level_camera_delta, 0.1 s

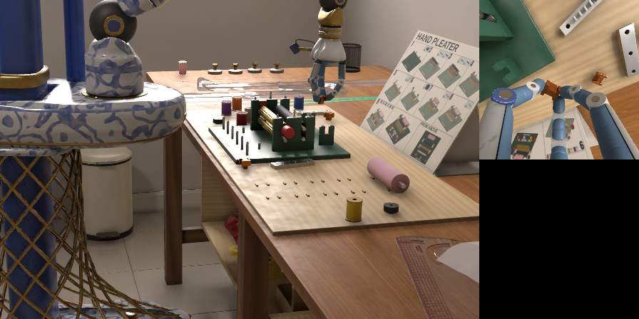R 233 440 2066, -4 100 -4, 71 5 70, 18, tips 0 -31 149, 9 5 147, -9 5 147. Base. Camera 1338, 1 29 96, 100 -2 0

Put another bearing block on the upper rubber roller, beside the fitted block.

R473484479497548504485t500505499i498497499m501496499
